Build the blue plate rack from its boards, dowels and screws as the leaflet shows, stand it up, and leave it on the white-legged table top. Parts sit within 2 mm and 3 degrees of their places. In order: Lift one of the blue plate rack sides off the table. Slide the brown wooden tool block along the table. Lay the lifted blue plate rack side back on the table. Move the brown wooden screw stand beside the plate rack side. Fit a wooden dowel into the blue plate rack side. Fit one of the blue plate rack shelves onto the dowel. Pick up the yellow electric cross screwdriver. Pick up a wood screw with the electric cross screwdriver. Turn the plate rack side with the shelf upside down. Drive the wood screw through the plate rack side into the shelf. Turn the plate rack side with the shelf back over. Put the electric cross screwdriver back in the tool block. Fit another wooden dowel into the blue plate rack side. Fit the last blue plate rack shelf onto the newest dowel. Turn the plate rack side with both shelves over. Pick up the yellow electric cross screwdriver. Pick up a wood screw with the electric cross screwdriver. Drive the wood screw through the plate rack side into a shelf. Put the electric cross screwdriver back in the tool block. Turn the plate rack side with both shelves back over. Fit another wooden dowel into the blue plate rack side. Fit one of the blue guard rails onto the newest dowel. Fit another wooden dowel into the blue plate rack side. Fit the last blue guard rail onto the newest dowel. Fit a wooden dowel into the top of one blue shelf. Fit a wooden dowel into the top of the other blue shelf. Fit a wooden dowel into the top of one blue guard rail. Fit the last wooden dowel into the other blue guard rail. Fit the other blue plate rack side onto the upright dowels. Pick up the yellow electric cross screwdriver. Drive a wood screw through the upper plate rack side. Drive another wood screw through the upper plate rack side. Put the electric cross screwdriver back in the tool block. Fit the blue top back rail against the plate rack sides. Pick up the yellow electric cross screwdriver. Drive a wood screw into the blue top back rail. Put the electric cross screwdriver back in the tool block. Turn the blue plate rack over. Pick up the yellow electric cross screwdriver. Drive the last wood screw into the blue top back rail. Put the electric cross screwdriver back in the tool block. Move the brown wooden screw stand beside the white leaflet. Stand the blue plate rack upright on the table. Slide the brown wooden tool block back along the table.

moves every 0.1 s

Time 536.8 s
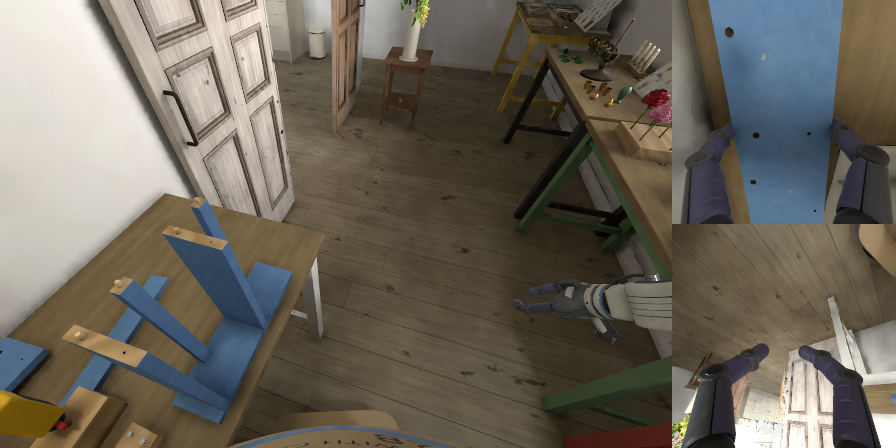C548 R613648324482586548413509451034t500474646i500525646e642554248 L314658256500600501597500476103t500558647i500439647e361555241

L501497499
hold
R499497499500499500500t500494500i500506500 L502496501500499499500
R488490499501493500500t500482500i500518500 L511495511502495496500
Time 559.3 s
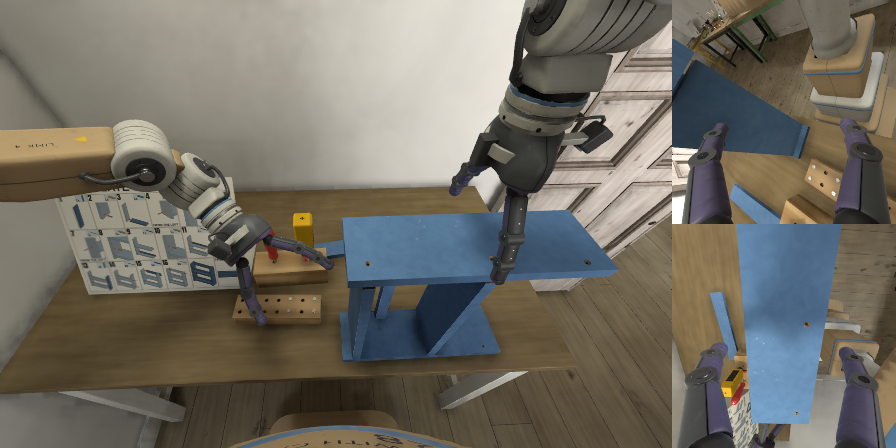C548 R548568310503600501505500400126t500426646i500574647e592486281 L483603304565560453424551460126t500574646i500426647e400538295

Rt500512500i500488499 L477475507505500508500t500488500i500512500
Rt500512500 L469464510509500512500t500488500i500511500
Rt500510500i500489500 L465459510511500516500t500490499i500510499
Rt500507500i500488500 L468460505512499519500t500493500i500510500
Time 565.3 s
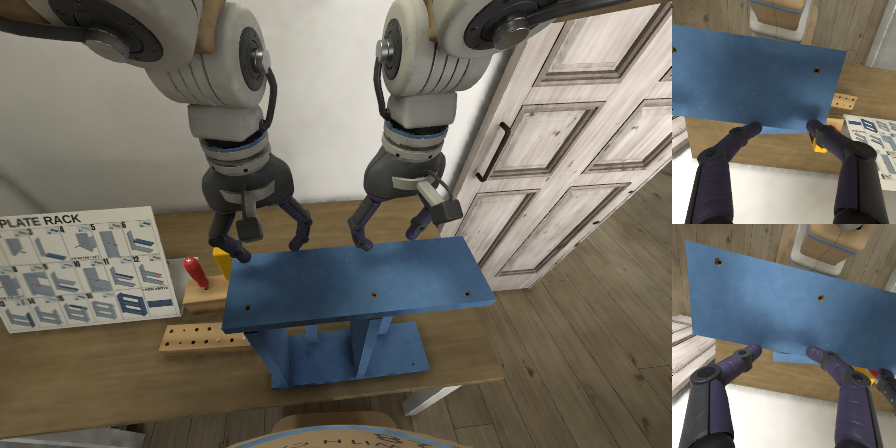C548 R520576311501600500404501472051t500466646i500534646e570491290 L478576306500600500404500472052t500534646i500466647e429491285

hold
R501499498
hold
R501503498 L500503498
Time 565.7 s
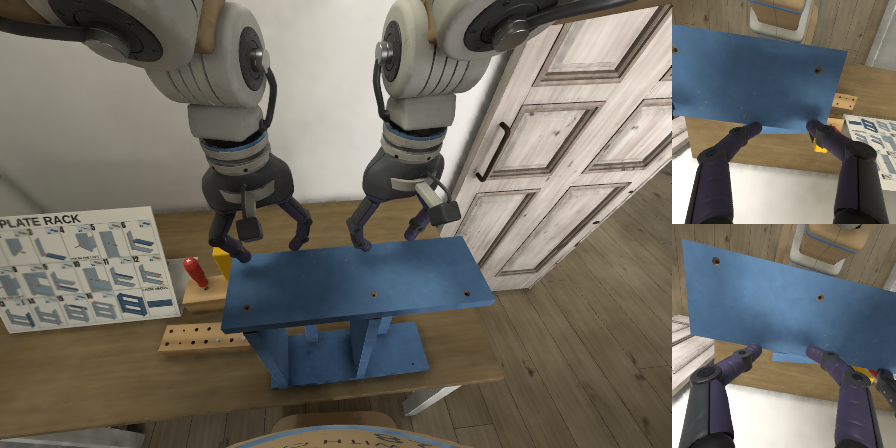C548 R520576311500600500404500472051t500466646i500534646e570491290 L478576307500600500404500472052t500534646i500466647e429491285

R502509499 L501509498
R501511499 L501511499
R501508499 L501508499
R500506498 L500506499
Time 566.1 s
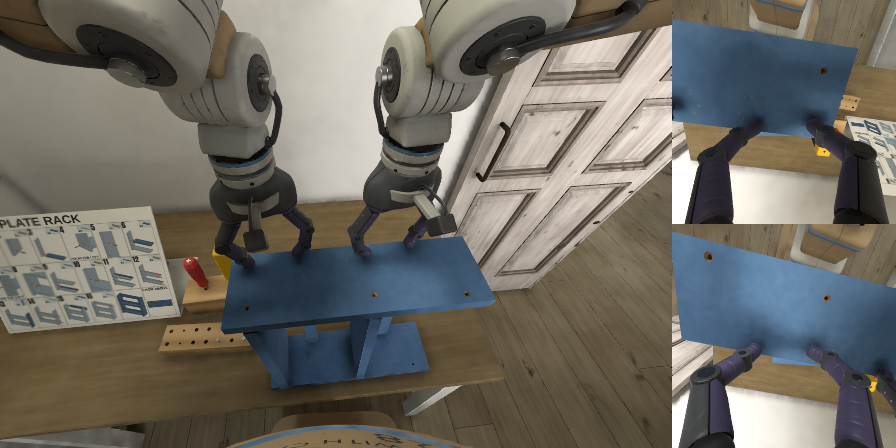C548 R521581311500600500404500472051t500466646i500534646e570493292 L479580307500600500404500472052t500534646i500466647e429493286

R500506498 L500506498
R500507498 L500507498
R501509498i500501501 L500510498
R501511498 L500512498
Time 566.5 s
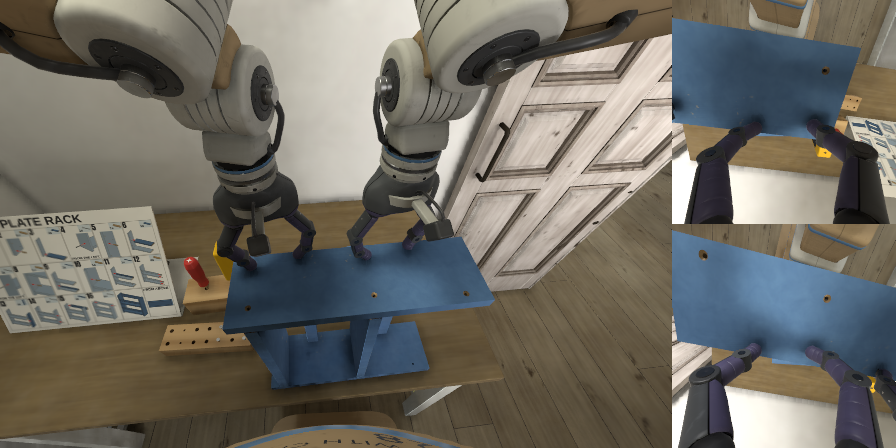C548 R521582312500600501404500472051t500465645i500533645e570495293 L479582307500600501404500472052t500535646i500466646e430494288

R501513498t500500501 L499513498
R501514499i500502502 L499514498
R502515499 L499515498
R502513499i500503503 L499516498
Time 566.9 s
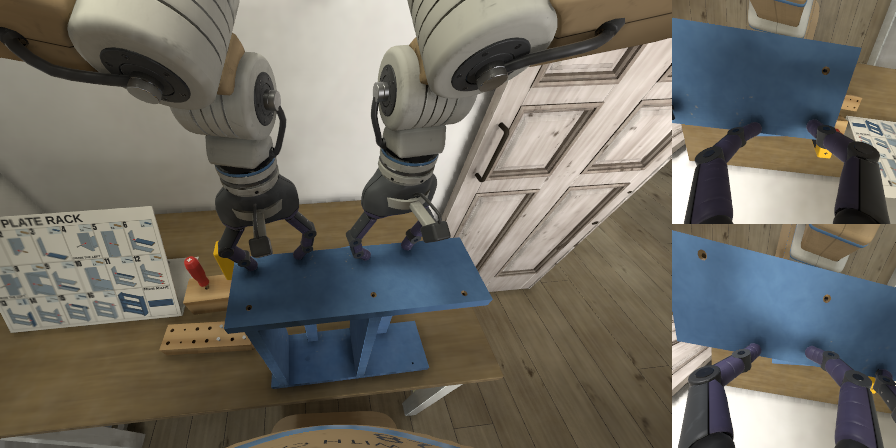C548 R520583312500600501404500472051t500465645i500533645e570496295 L479584308500600501404500472052t500535645i500466645e430495289

R502511499t500501502 L499517498t500496500i500506500
R500500500500500500500 L500500500500500500500t500491499i500513499
R500500500i500504503 Lt500486498i500520497
Lt500488498i500518497
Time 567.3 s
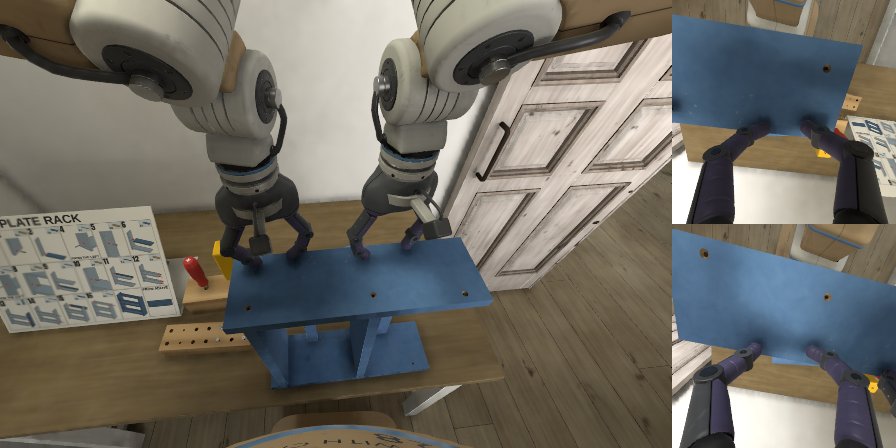C548 R520583312500600501404500472051t500466647i500533647e570495293 L479583308499600501404499472033t500527644i500477644e430495288

hold
Rt500499499 Lt500498500i500504499
Lt500509503i500486504
Ri500504501 Lt500518504i500480505
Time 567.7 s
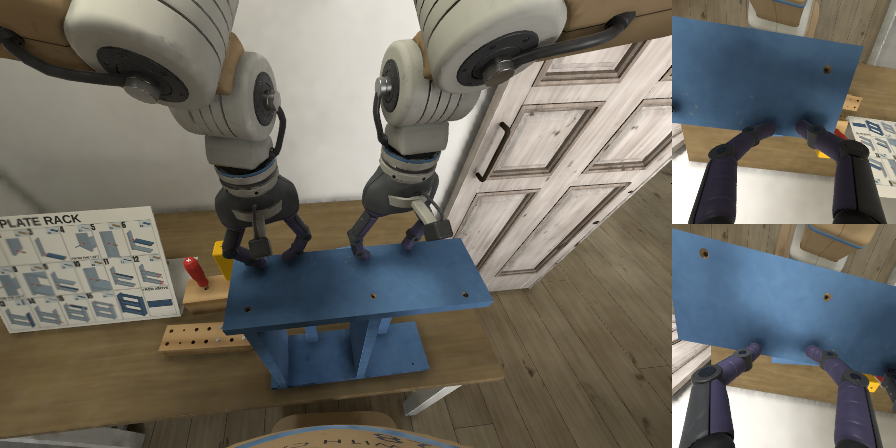C548 R520583312499600501404500472051t500465646i500533647e570495293 L479583307500600501404500472028t500523644i500479645e430495288

Lt500519503
Lt500517502i500488501
L499501499t500511501i500491501
R500499499 L499500499t500511500i500487500
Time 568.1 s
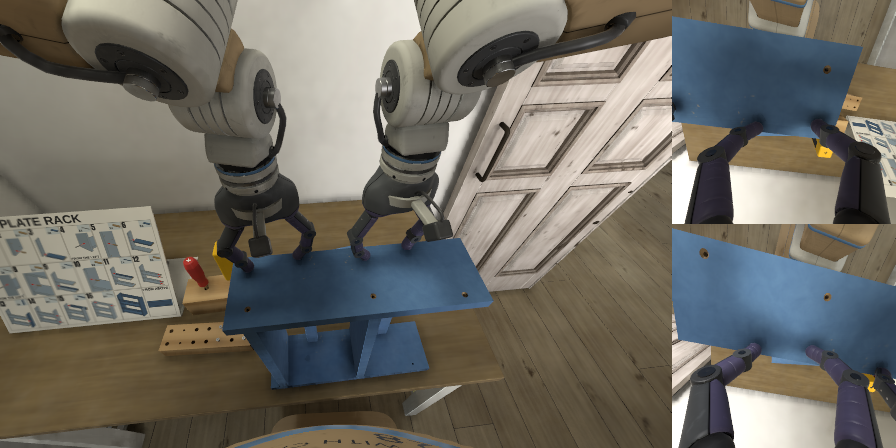C548 R520583312499600501404499472052t500465646i500534647e570495293 L479583307500600501404500472056t500540646i500467646e430495288

R501486498i500504500 L499492498t500510499i500487500
R501474497 L499484498t500507499i500487500
R500478496i500499499 L500479497t500496500i500498500
Ri500497499 L498480498499498500500t500492500i500503500
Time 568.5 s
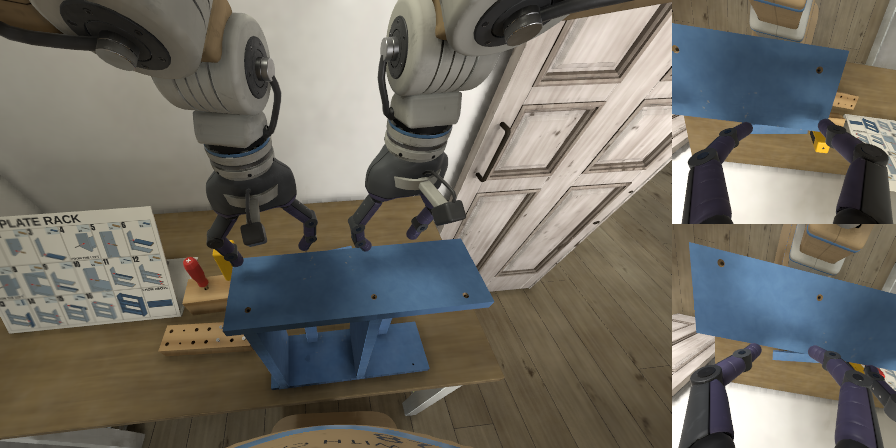C548 R521575311500600501404500472054t500465646i500536647e571491290 L479577307500600501404500472074t500546646i500456646e429492286

L488488508499488500500i500505500
R501500500499500500500 L476498518499476500500t500496500
R500499500 L466512526500467500500
L462525528500463500500e478519512
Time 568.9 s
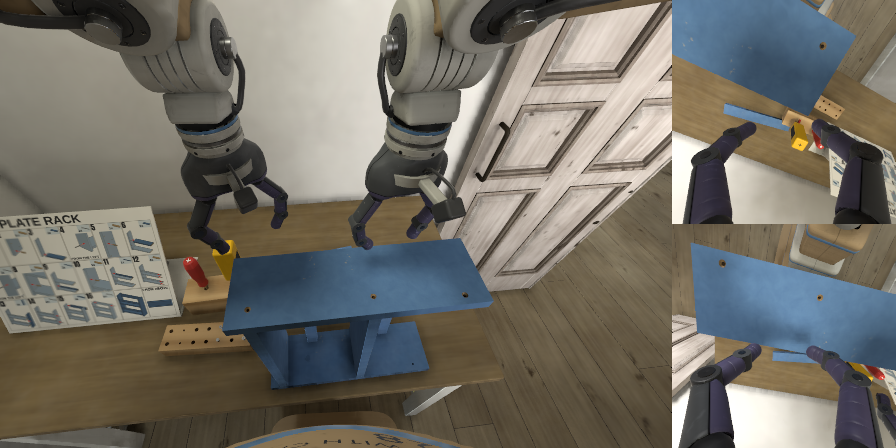C548 R521575311500600500404500472052t500465646i500534647e571491290 L470577314500600500417500444065t500541646i500459646e423494287

L463533527500463500500
L466537524501466501500
L467540523501467501500
L469541523501468500500
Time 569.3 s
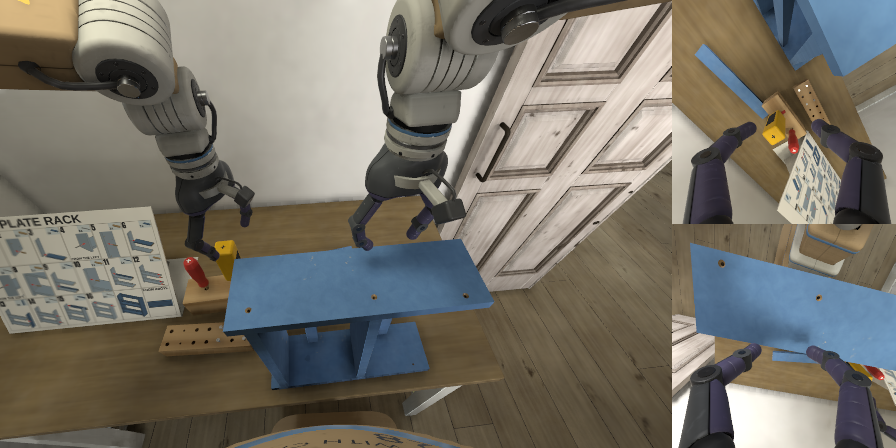C548 R521575311500600500404500472052t500465646i500534647e571491290 L453595327501600499463499407064t500541646i500460646e415506292

L469542524501468500500
L469541523501469501500
L473534520501472501500
L478526517501477500500
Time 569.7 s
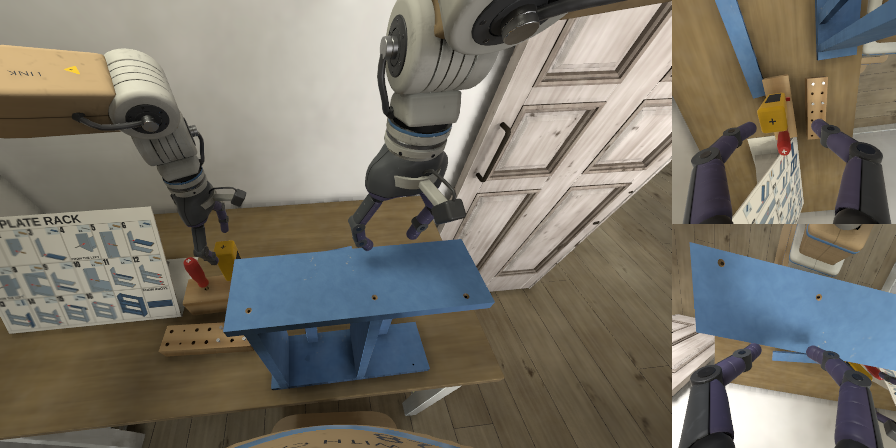C548 R521575311500600500404500472052t500465646i500534647e571491290 L441612337500600499506499400064t500541646i500460646e410519296

L487514510502487500500
L496504502
L501499498501499501500
hold
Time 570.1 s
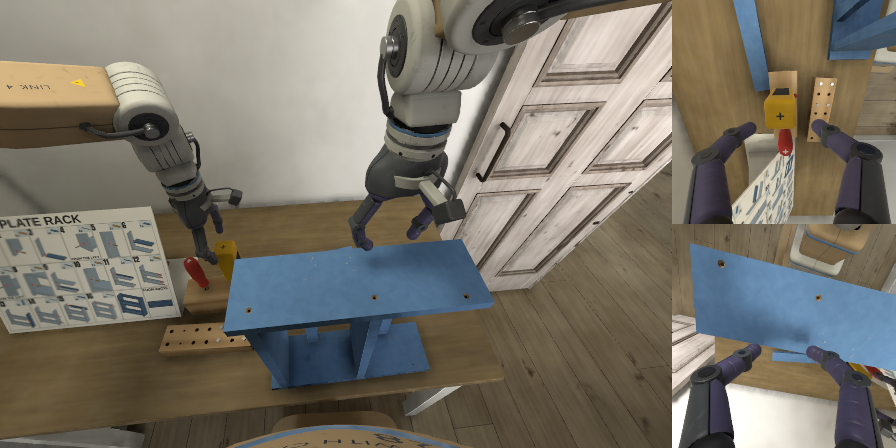C548 R521575311500600500404500472052t500465646i500534647e571491290 L438615338500600500514500401064t500541646i500460646e409523297

hold
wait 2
L501498499
R502500498 L502498499
hold
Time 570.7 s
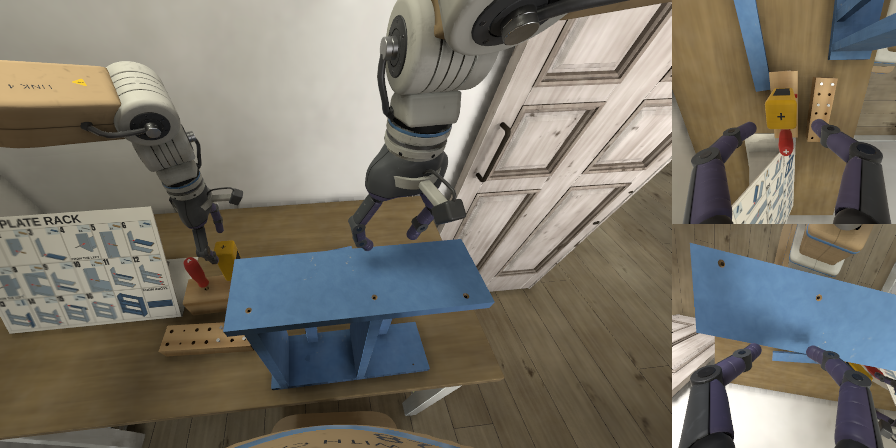C548 R521576311500600500404500472052t500465646i500534647e571491290 L438614339500600500514500401064t500541646i500460646e410523297

R501499499
hold
hold
L509503499
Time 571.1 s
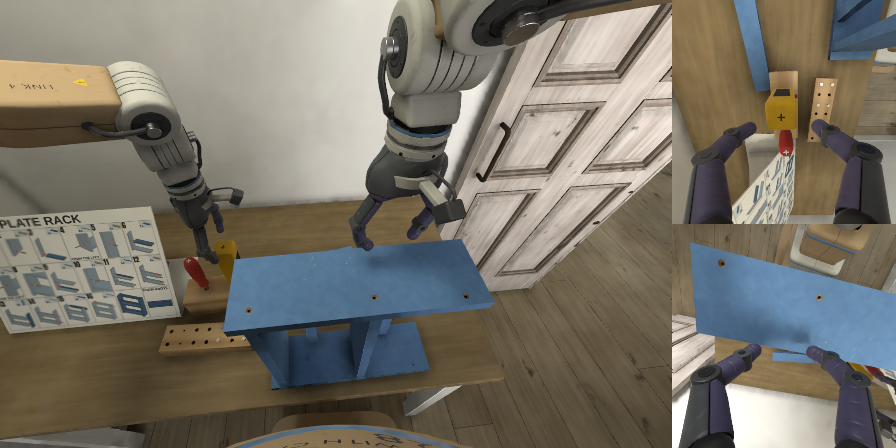C548 R521576311500600500404500472052t500465646i500534647e571491290 L439615339500600500514500401064t500541646i500460646e410523297

L516509500500500499500
L512520500
L505531499500500500500
L501536498e506529505
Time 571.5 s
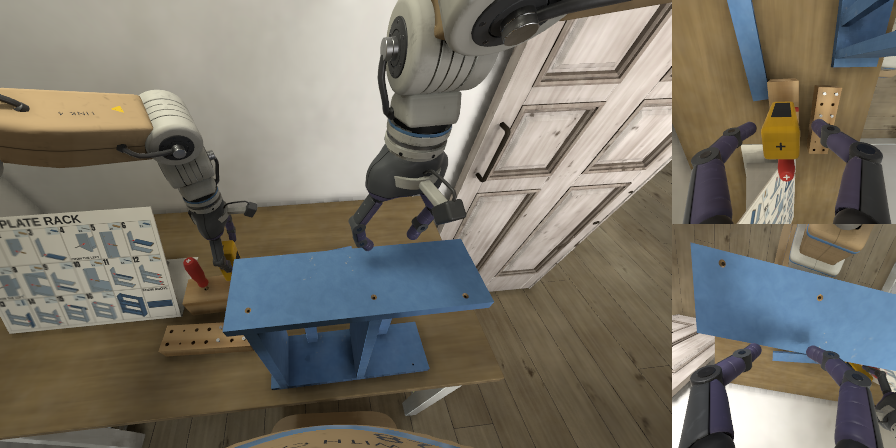C548 R521576311500600500404500472052t500465646i500534647e571491290 L443625339500600499514499401064t500541646i500460646e414529299

L500535498e505529504
L500531498e505527503
L501525498e505525502
L501519498
